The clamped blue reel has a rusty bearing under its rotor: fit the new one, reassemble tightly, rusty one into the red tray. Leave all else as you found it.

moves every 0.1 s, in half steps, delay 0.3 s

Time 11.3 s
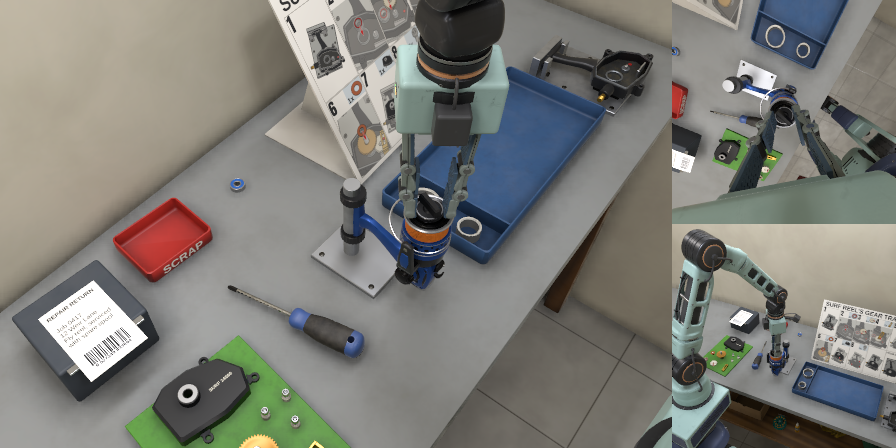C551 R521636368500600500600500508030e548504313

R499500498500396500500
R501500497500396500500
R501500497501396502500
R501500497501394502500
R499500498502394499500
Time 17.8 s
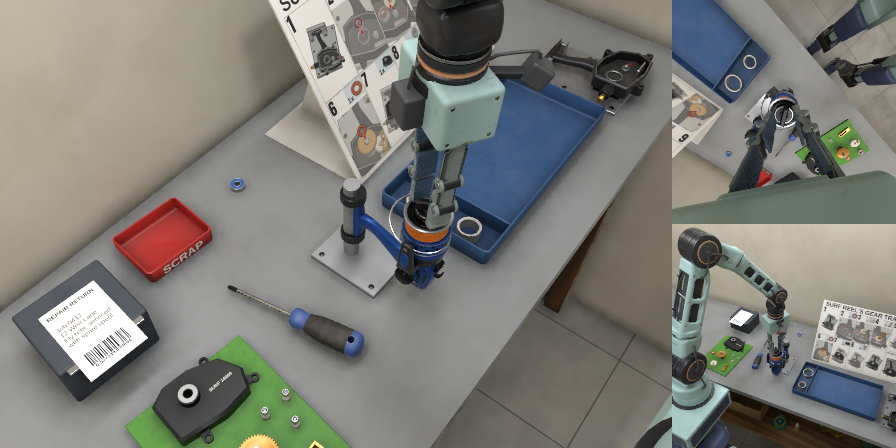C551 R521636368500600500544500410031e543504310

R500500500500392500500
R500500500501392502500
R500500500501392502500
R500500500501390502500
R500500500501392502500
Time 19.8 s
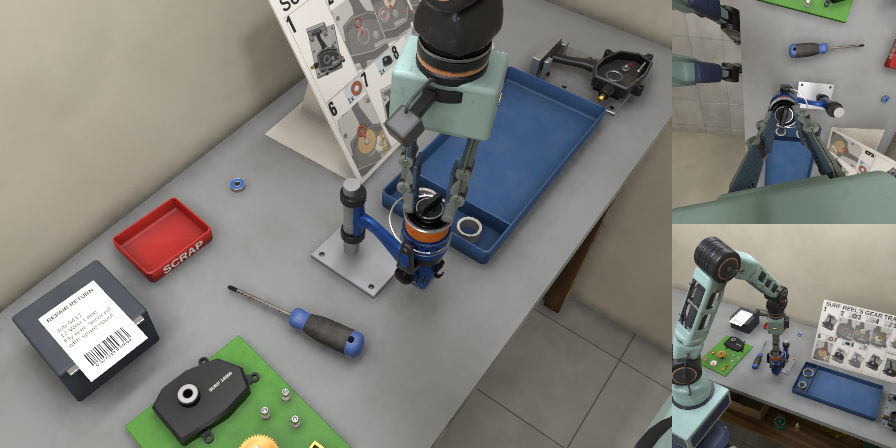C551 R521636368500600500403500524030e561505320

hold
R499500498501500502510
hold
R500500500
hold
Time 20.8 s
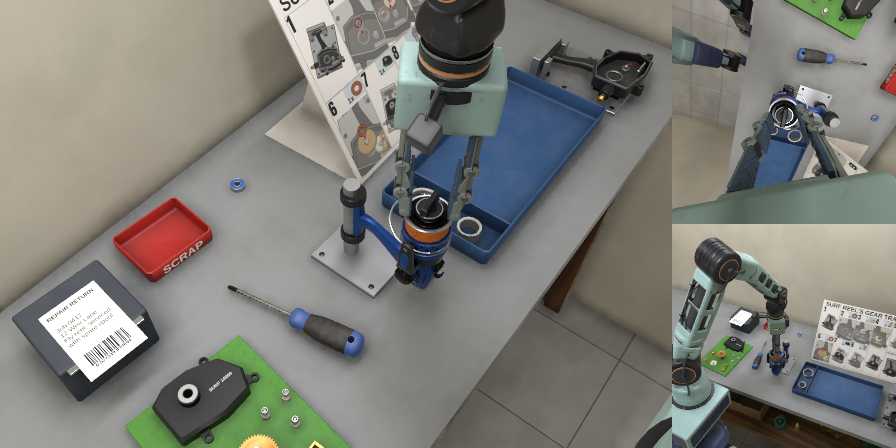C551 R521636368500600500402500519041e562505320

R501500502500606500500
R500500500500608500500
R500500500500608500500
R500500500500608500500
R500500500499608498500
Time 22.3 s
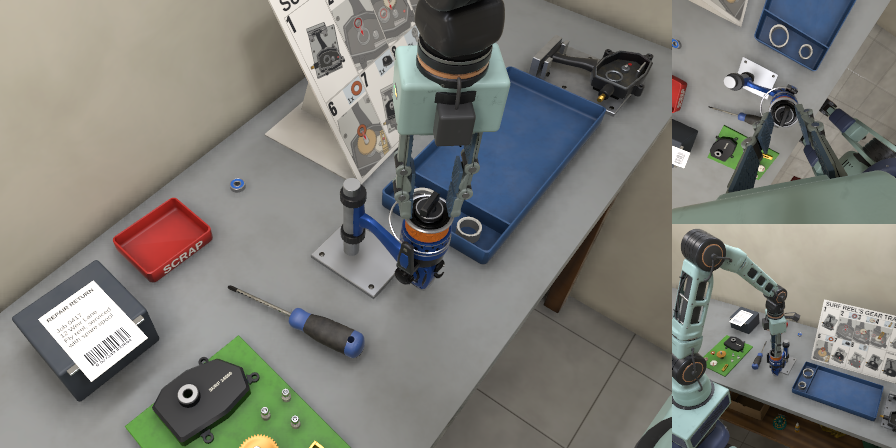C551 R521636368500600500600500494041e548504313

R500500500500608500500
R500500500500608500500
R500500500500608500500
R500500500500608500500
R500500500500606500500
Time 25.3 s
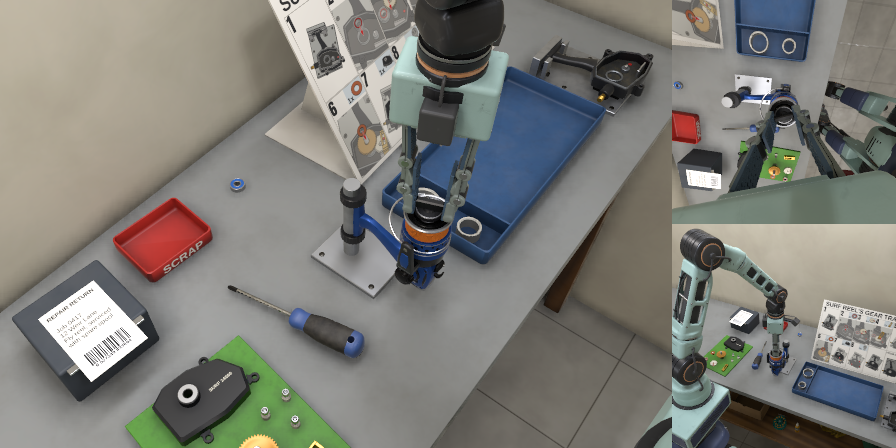C551 R521636368500600500598500479031e547504312

R500500500501392502500
R500500500501390502500
R500500500500392500500
R500500500500394500500
R500500500500394500500e522502511
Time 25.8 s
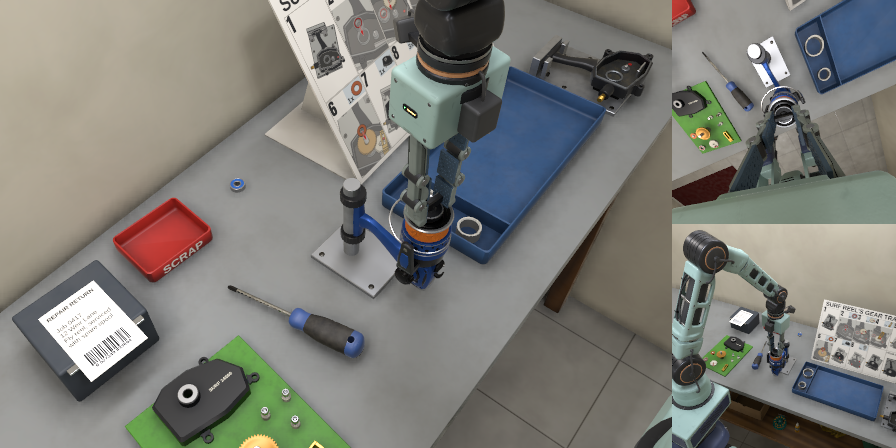C551 R521636368500600500570500571031e551504314

R500500500501392502500
R500500500501390502500
R500500500500392500500
R500500500501390502500
R500500500501392502500
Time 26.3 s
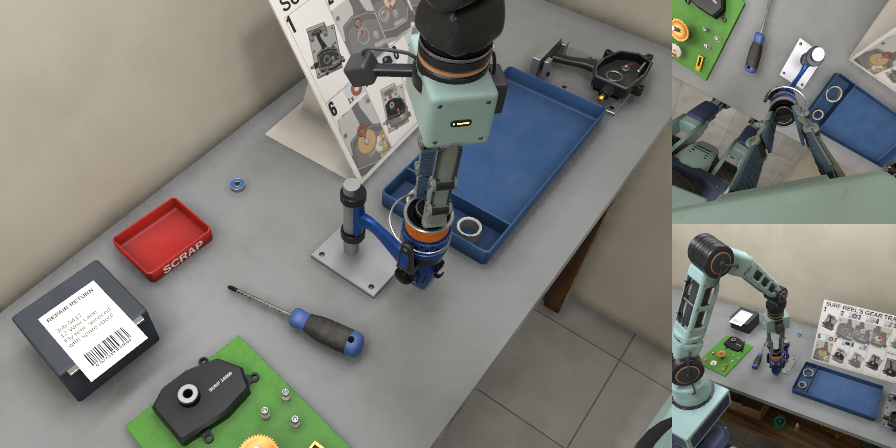C551 R521636368500600500478500598031e556504316

R500500500501392502500
R500500500501392502500
R500500500501418502500
R500500500501458502500
hold
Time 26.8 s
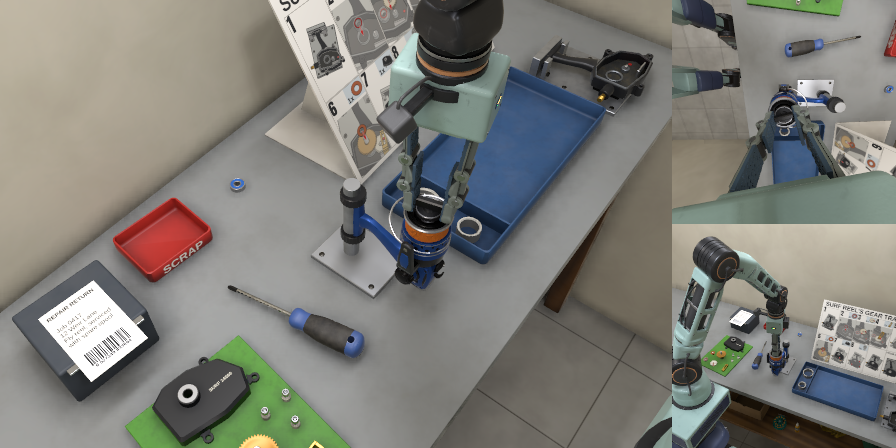C551 R521636368500600499406501533031e560505319

hold
R500500500501500502510
R500500500501500502509
hold
hold
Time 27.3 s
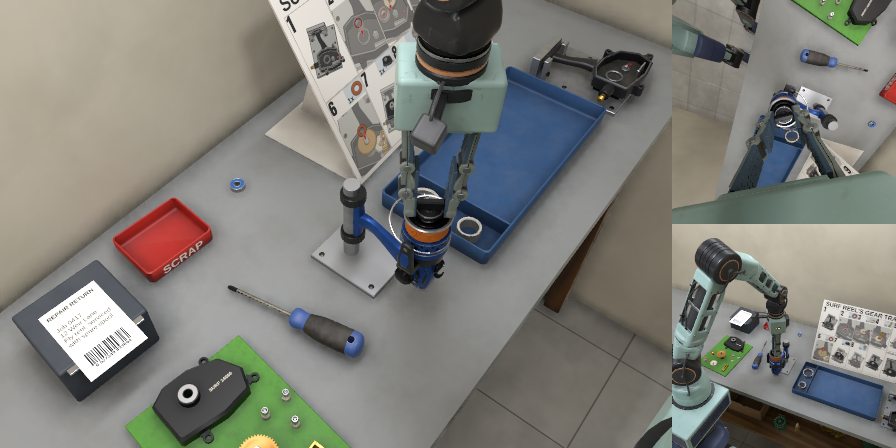C551 R521636368501600500400501505031e562506320

R500500500500508500500
R500500500500546500500
R500500500500586500500
R500500500500604500500
R498500501500606500500
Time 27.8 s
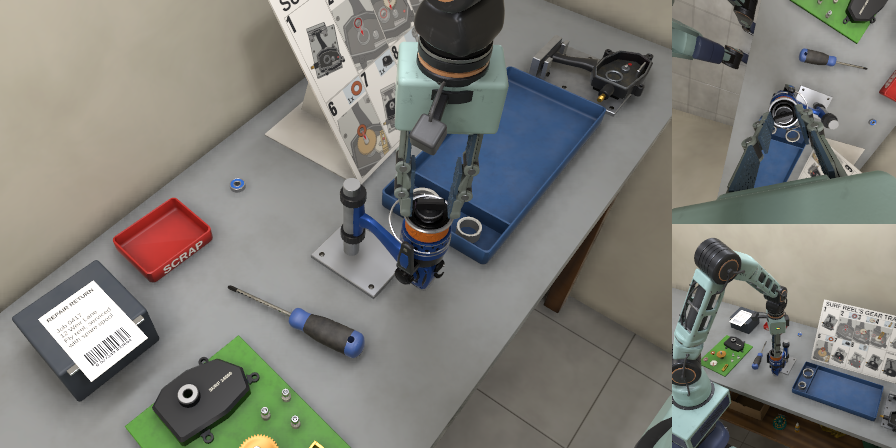C551 R521636368500600500401500511040e562505320

R500500500500608500500
R500500500498610501500
R500500500498608501500
R500500500500608500500
R500500500499608498500
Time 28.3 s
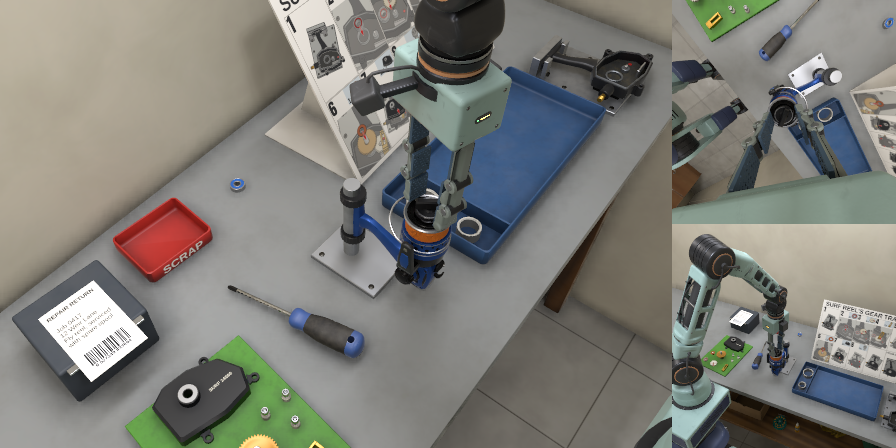C551 R521636368500600500453500588040e557505317

R500500500499608498500
R500500500500608500500
R500500500500608500500
R500500500500608500500
R500500500500610500500
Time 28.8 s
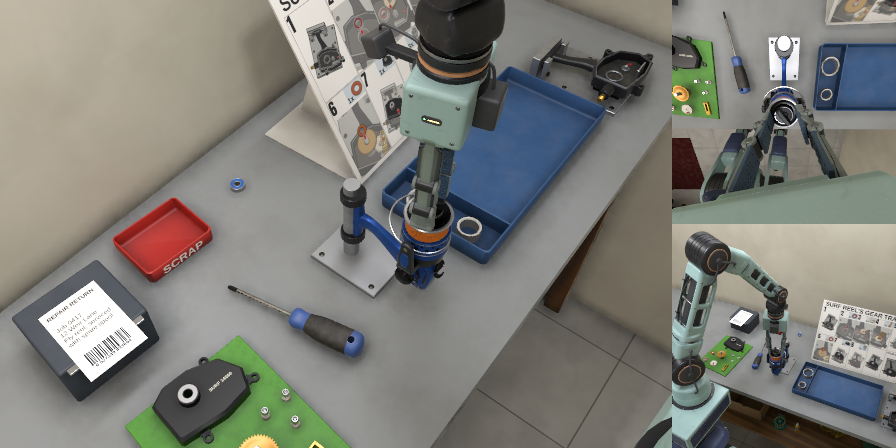C551 R521636368500600500550500587040e553504315

R500500500498606501500
R500500500498608501500
R500500500500606500500
R500500500500610500500
R500500500500608500500
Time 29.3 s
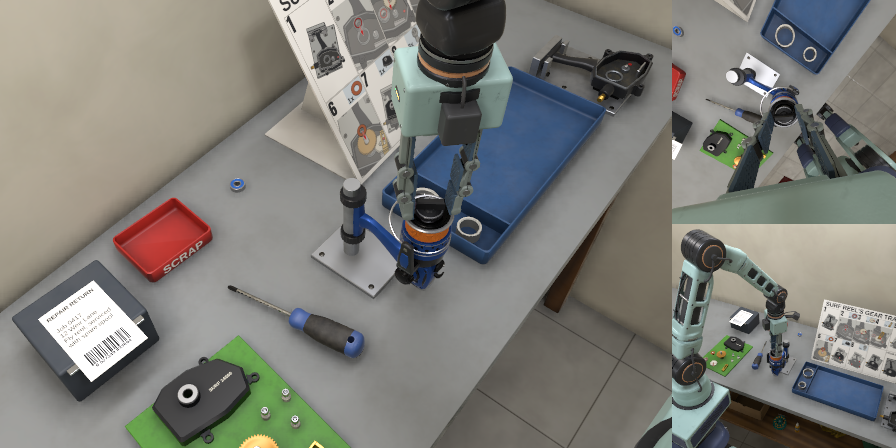C551 R521636368499600500600501505040e549504313

R500500500500608500500e491500497
R500500500500608500500
R502500499498608501500
R500500500498608501500
R500500500500608500500
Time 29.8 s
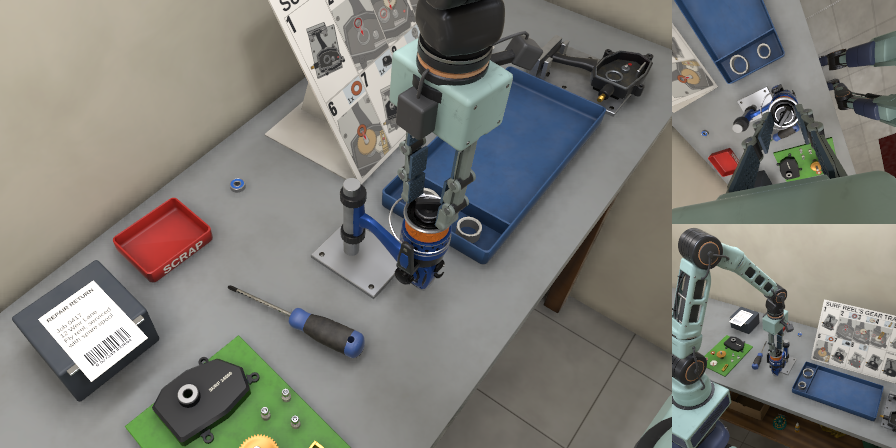C551 R521636368500600500557500418040e545504311

R500500500500606500500
R499500498500600500500
R500500500500564500500
hold
hold
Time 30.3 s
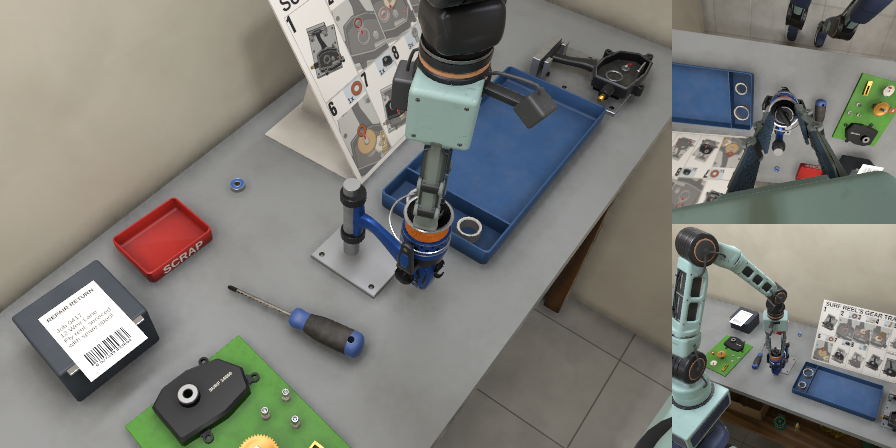C551 R521636368499600500462500407040e541504309

R500500500500500500460
hold
hold
hold
hold
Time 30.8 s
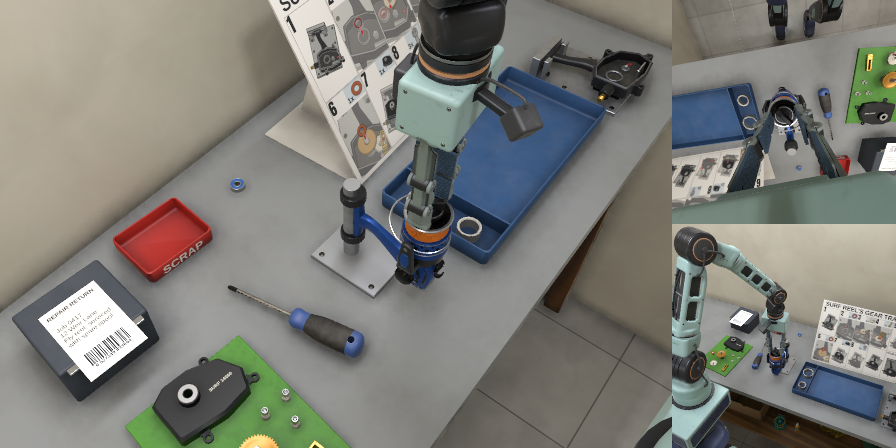C551 R521636368500600500445500416035e540504308

hold
R500500500500492500500
R500500500500454500500
R500500500500414500500
R500500500500394500500
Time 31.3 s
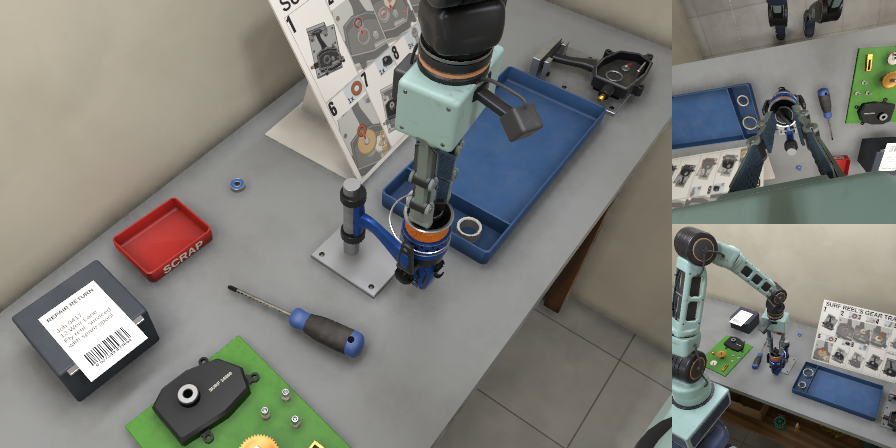C551 R521636368500600500446500416030e540504308

R500500500500390500500
R500500500502390499500
R500500500502390499500
R500500500500392500500
R500500500500390500500
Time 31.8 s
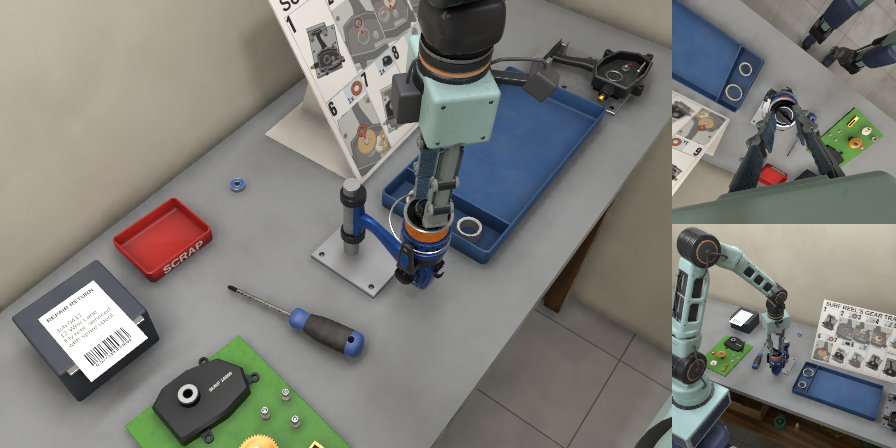C551 R521636368499600500526500404030e543504310

R500500500500390500500
R500500500500388500500
R500500500500390500500
R500500500500390500500
R500500500500390500500
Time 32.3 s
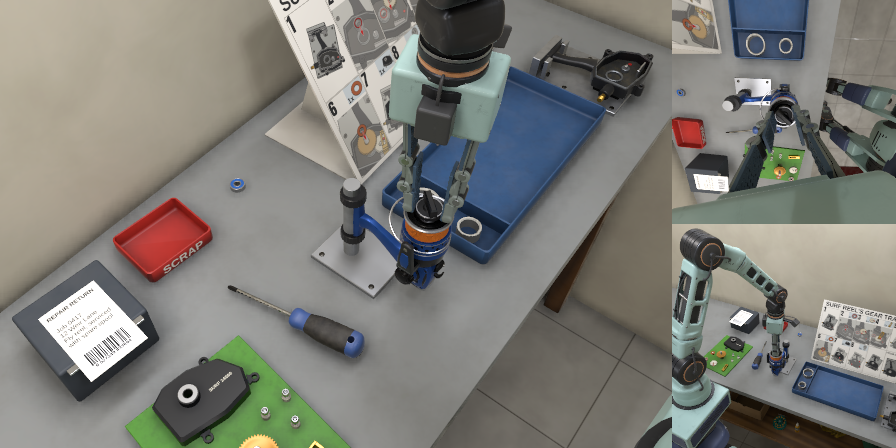C551 R521636368500600500596500472030e547504312

R500500500501390502500
R500500500501388502500
R500500500500390500500
R500500500500392500500
R500500500500392500500
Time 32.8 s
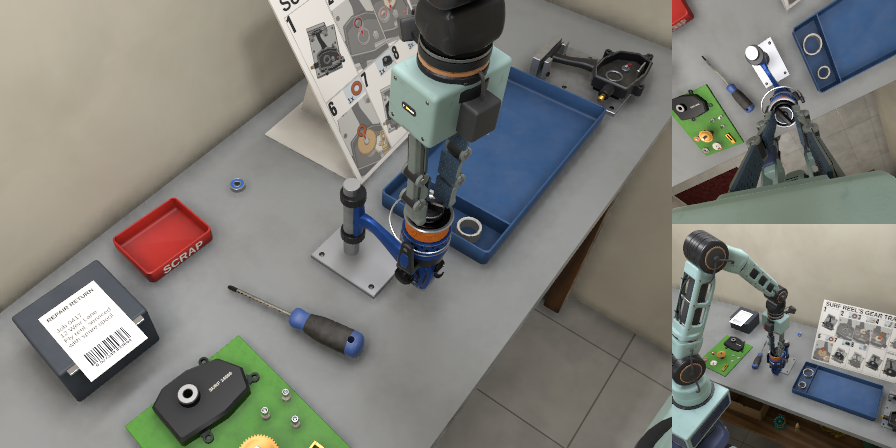C551 R521636368500600500573500568030e551504314

R500500500501388502500
R500500500501390502500
R500500500503392501500
R500500500503398501500e521502510
R500498500501436502500
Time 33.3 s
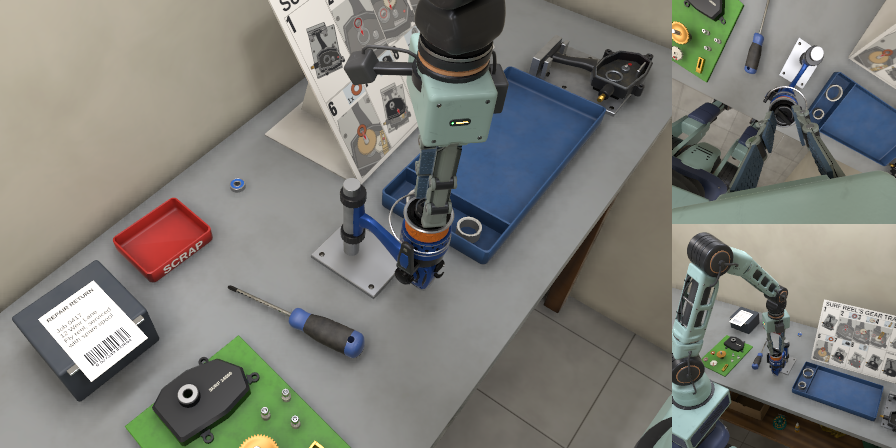C551 R521636368500600499480501598030e555504316

R500494500500476500500
hold
hold
hold
R506478501500512500500
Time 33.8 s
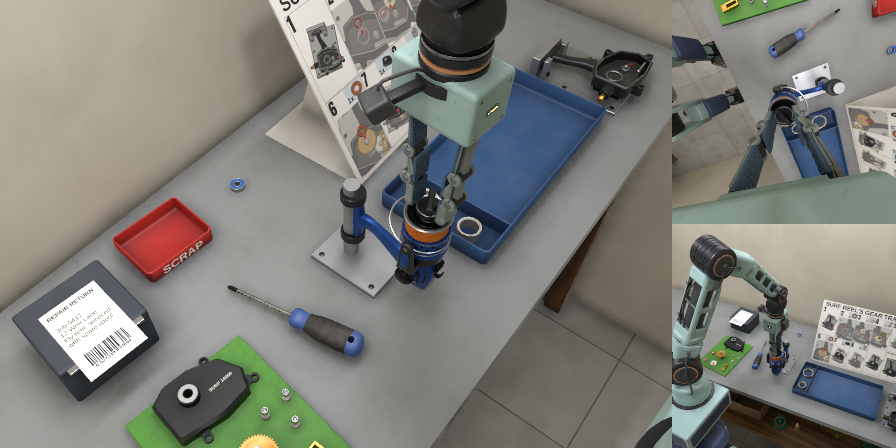C551 R521635368500600500428500570030e559504318

R514460503500524500500
R539468507500532500500
R562488513498536501500
R577500517498536501500
R580504517499536498500
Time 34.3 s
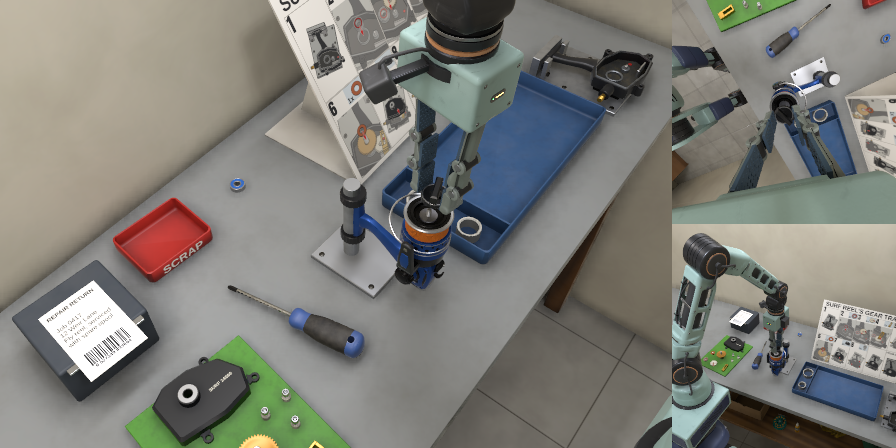C551 R523630369500600501437499578030e559503314

R579508516499536498500
R576512515501536497500
R565522513502536499500
R551534511500536500500
R536550507499538498500
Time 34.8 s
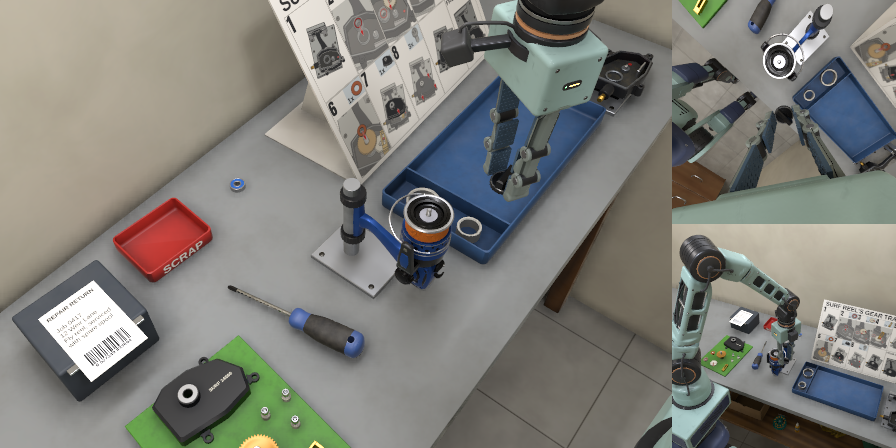C551 R544630373499600499467500594030e564502311

R522562504501538497500
R508574502502536499500
R503580501502536499500
R501584502500536500500
R500584500500536500500
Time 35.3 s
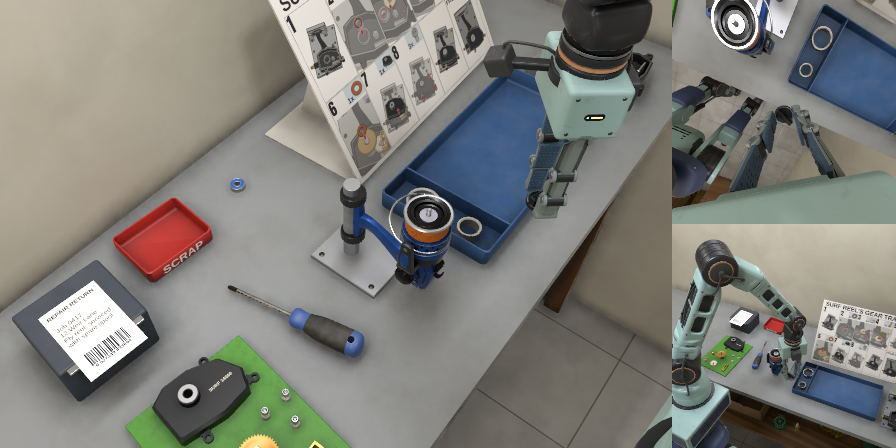C551 R555643374500600500501500600030e566505319

R500582500502536499500
R500580500502534499500
R500572500502530499500
R502560499500524500500
R500542500501514502500
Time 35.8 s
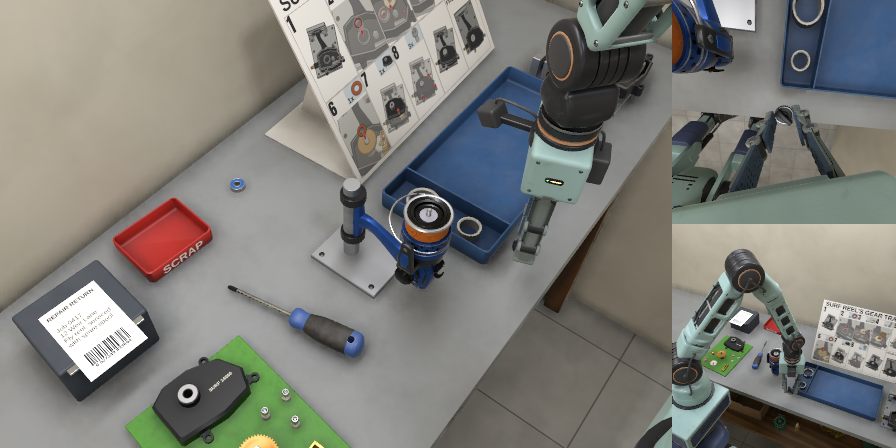C551 R555666374500600499534501594030e562515336

R500528500
R500516500
R500508500
R500504500
hold
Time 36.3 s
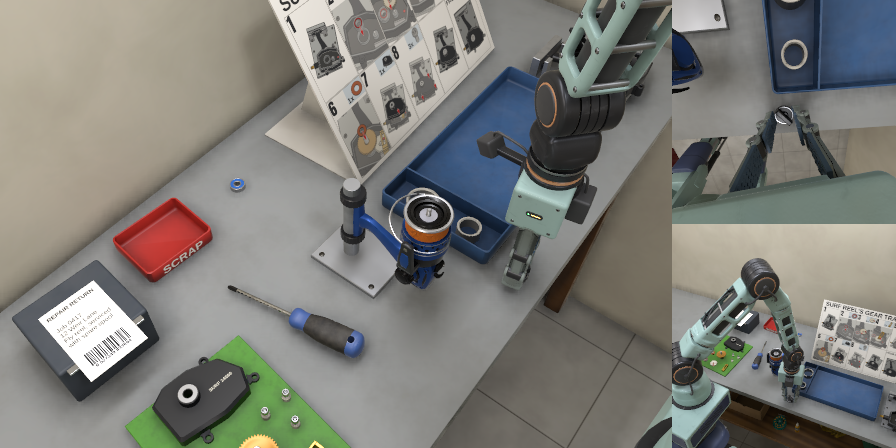C551 R555678374499600500548500588031e559525347

hold
R500500500
hold
hold
hold
R500500500500500500514
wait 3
R500490500500502500500
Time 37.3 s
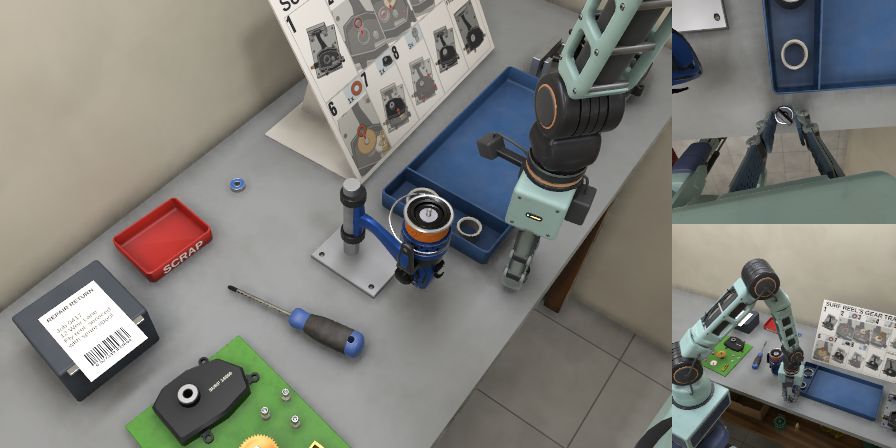C551 R555678375499600500548500588032e559525347

R500466500500508500500
R500440500500514500500
R500416500500518500500
R500402500500520500500
R500396500500522500500
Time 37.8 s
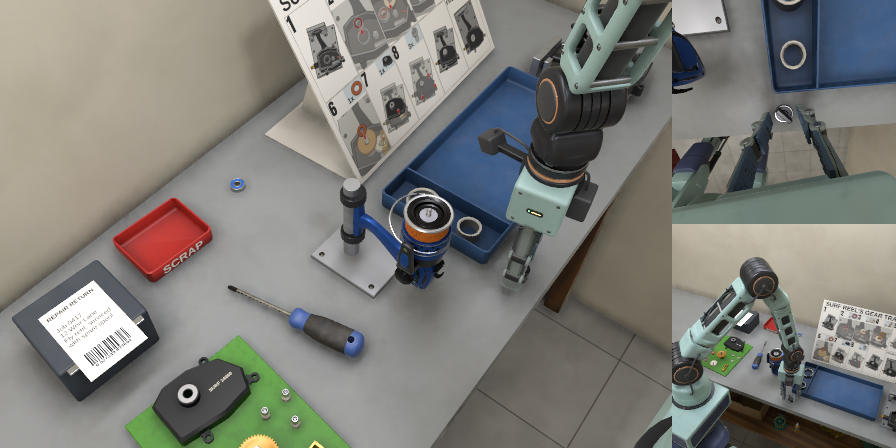C551 R555675375499600500550500587045e560523345

R499398498497522499500
R493400500497522499500
R480406499500524500528
R454422490500526500500
R429442486498528501500
